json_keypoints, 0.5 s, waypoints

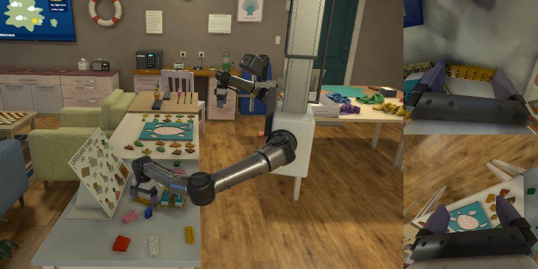R 420 -420 292, 0 0 -100, 0 100 0, 94. L 621 332 19, 0 0 -100, 98 -20 0, 94. Base. Camera 65 1511 832, 22 -91 -36, -97 -25 2
{"right": {"points": [420.0, -420.1, 412.2, 420.1, -477.0, 292.2, 420.1, -363.0, 292.3]}, "left": {"points": [621.3, 332.6, 138.7, 677.2, 321.2, 18.8, 565.5, 343.5, 18.7]}, "base": [0.0, 0.0, 0.000]}

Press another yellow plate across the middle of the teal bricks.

{"left": {"points": [621.3, 332.6, 143.2, 669.8, 323.0, 23.3, 573.0, 341.9, 23.1]}}
